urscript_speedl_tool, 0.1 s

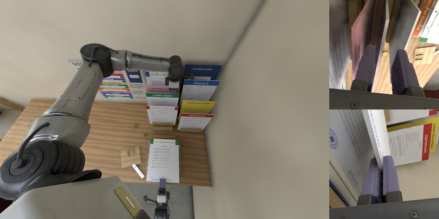R -13 858 -75, 5 1 100, 0 -100 1, 4. L 51 539 416, -1 100 -7, -5 -7 -100, 25. Base. Head 42 62. Camera 948, 0 88 47, 100 0 0

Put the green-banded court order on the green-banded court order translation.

speedl(in_tool([0.002, -0.004, 0.028, 0.00, 0.00, 0.00]), a=5) # right
rq_move(255) # right
speedl(in_tool([0.001, -0.002, 0.031, 0.00, 0.00, 0.00]), a=5) # left
rq_move(188) # left
set_base([0.000, 0.000, 0.00])
set_head([0.00, 0.00])
